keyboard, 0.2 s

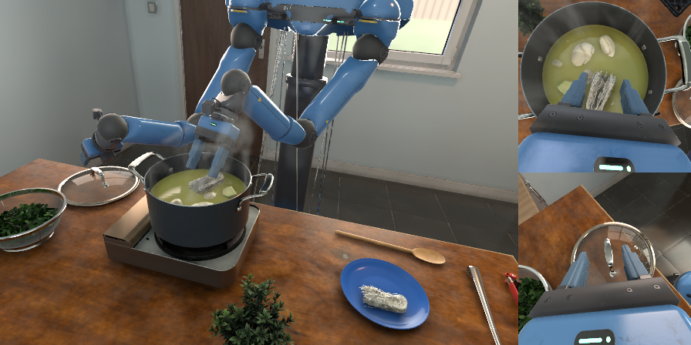R -489 465 861, -56 67 50, 67 0 75, 60. L -116 367 653, -31 81 -50, -85 0 53, 60. Camera 594, 3 49 87, 100 -6 0

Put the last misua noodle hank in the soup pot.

L> d18 r26 s10 k1 q3 z20
